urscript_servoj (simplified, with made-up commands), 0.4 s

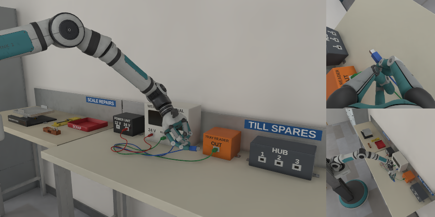R joints 27 64 65 -53 54 -68, 617 -469 100, -17 -65 -74, 19 72 -67, 18, tips 0 31 93, -8 1 129, 7 3 143, -10 7 146, 17 7 110. Torso joints 776. Base. Camera -205 -791 438, 87 45 -21, 46 -89 0
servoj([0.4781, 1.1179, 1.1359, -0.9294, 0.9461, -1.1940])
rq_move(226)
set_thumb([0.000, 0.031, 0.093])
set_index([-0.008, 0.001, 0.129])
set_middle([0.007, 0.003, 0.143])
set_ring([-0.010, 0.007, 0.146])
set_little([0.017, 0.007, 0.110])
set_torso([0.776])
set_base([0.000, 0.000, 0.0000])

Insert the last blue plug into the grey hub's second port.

servoj([0.4774, 1.1177, 1.1363, -0.9288, 0.9469, -1.1935])
rq_move(251)
set_thumb([0.000, 0.028, 0.101])
set_index([-0.019, 0.006, 0.114])
set_middle([0.000, 0.005, 0.141])
set_ring([0.000, 0.002, 0.141])
set_little([0.019, 0.006, 0.110])
set_base([-0.012, -0.095, -0.0001])
